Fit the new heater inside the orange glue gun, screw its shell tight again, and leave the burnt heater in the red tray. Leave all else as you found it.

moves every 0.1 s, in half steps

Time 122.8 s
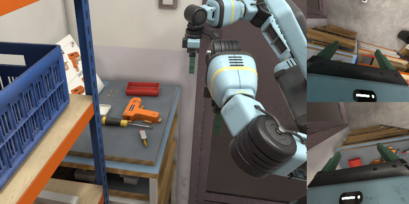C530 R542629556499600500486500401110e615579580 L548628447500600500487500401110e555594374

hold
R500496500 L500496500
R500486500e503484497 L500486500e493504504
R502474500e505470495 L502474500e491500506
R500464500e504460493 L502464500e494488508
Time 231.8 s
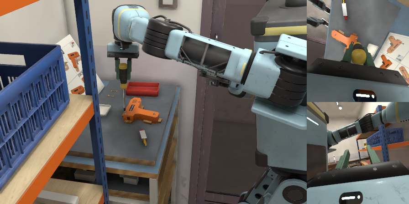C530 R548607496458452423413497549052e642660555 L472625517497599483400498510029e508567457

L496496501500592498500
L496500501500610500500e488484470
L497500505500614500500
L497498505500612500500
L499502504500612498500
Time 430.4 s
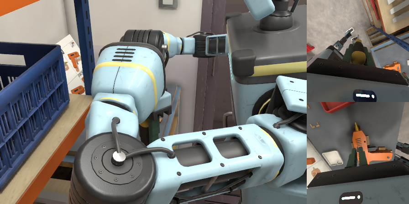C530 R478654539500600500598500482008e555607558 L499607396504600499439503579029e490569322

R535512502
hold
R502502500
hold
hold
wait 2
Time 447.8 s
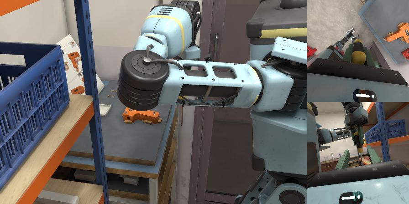C530 R537611488456458421413499549052e632663539 L525607465503600498461503592029e496569394

B495482489
B496487492
B498492495
hold
hold
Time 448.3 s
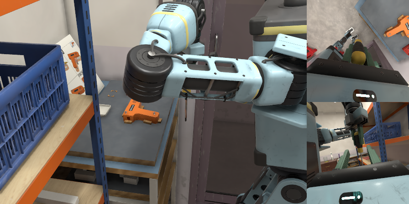C530 R541611493454458422414498551052e638663543 L528607471503600498463503593029e498569402

hold
hold
hold
hold
hold
hold
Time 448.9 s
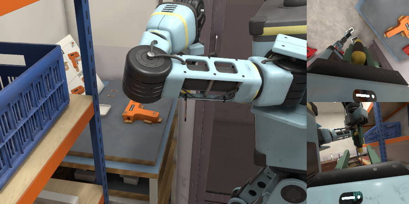C530 R540611493454458422414499551052e637663543 L528607471503600498463503593029e498569402

L490504517500492500500
L480508538500482502500e498486525
L468514562500474502500e498476542
L459518576501468504500e495486557
L453522586501462504500e494500569
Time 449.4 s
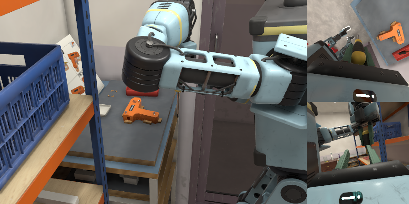C530 R540611493454458422414499551052e637663543 L521610483502600499446502584029e498566411

L449522593501458504500
L447522595501456504500
L451524593503458503500
L455522585503462503500
L462518571503468503500
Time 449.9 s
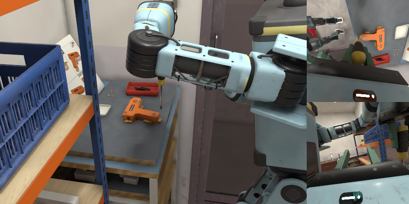C530 R540611493454458422414499551052e637663543 L507616508500600499418500557029e498567432

L472512552503476503500
L481508533500484502500
L492504516500492500500
hold
hold
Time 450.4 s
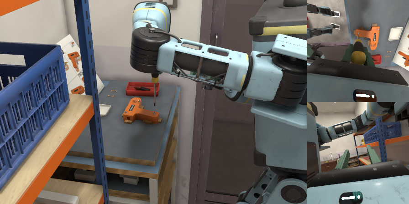C530 R540611493454458422414499551052e637663543 L503618516499600500411499546029e500568440

hold
hold
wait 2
L498514500
L498528500
L498534500
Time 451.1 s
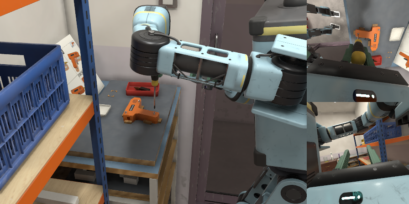C530 R540611493454458422414499551052e637663543 L502622516499600500411499546029e499570440

L498528500
L500520500
L500512500
L500510500
L500510500502502500500
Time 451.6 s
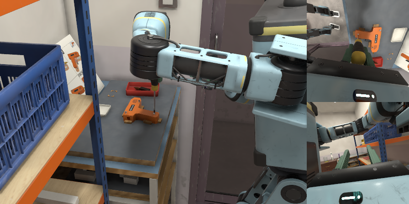C530 R540611493454458422414498551052e637663543 L502626516499600500411499546029e499573439

L500506500502512500500
L500506500500524500500
L500508500500538500500
L501508498500550500500
L501508498500560500500
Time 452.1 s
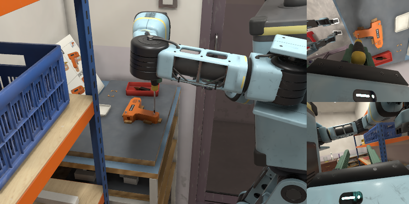C530 R541611493454458422414499551052e637662543 L503626516499600501431499573029e499573439

L500506498500568498500
L499506496500570498500
L501506496501570498500
L501508496500570500500
L499508496500568500500
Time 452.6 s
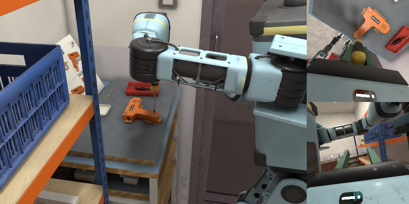C530 R541611493454458422414498551052e637663543 L503626515499600501489499599029e498574438

L499508496500568498500
L497506497500570498500
L499506496500572498500
L497506497500572498500
L498508499498582500500
